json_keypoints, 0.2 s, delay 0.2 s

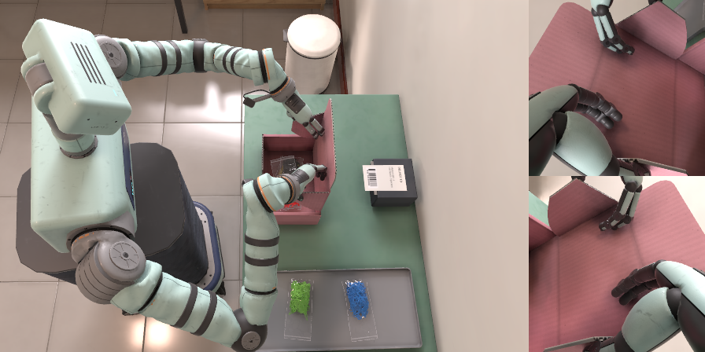R 510 -93 202, 33 -8 -94, 78 59 22, 57, tips 13 3 104, 17 73 105, 4 73 105. L 539 63 202, 33 -5 -94, -51 83 -22, 56, tips 13 -5 104, 18 -73 105, 3 -74 105. Camera 323 -424 1152, 8 37 -93, 98 -19 1
{"right": {"points": [470.4, -84.1, 315.0, 479.9, -116.2, 193.5, 539.5, -70.7, 210.5], "thumb": [12.6, 3.2, 104.3], "index": [17.3, 72.6, 105.3], "middle": [3.6, 72.8, 105.3]}, "left": {"points": [500.0, 68.9, 315.0, 520.0, 94.9, 193.4, 558.5, 31.4, 210.0], "thumb": [13.3, -4.7, 104.1], "index": [17.7, -72.9, 105.1], "middle": [3.2, -73.9, 105.0]}}

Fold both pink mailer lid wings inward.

{"right": {"points": [469.7, -84.7, 314.9, 482.1, -116.1, 194.4, 533.4, -69.7, 208.2], "thumb": [13.9, 5.2, 104.3], "index": [17.3, 67.6, 105.4], "middle": [3.6, 67.9, 105.3]}, "left": {"points": [500.0, 69.7, 314.9, 522.2, 93.7, 194.4, 553.2, 33.4, 207.9], "thumb": [12.8, -5.7, 104.5], "index": [17.7, -66.9, 105.0], "middle": [3.1, -68.6, 105.0]}}
